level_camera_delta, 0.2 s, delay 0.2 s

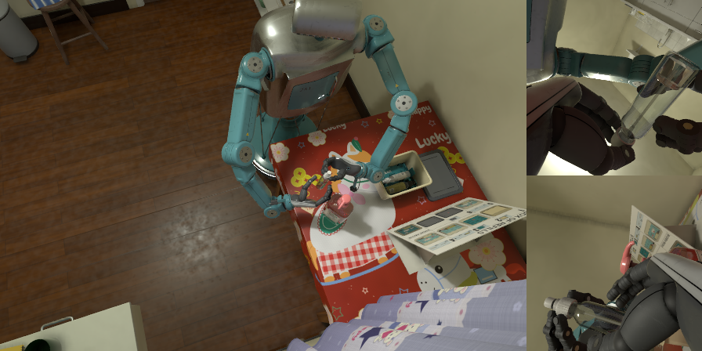R 251 1166 443, 51 -57 65, 82 9 -56, 49, tips 15 15 125, 21 78 126, 4 79 126. L 266 1109 457, -63 -46 -63, 65 13 -75, 17, tips 16 -30 124, 21 -63 125, 5 -61 124. Base. Camera 2061, 3 93 38, 100 -3 0

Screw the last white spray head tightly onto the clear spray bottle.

R500498499481525508499t500500500i500500500m500500500 L500500500500500500485t501482494i499511497m500505498 B500500500
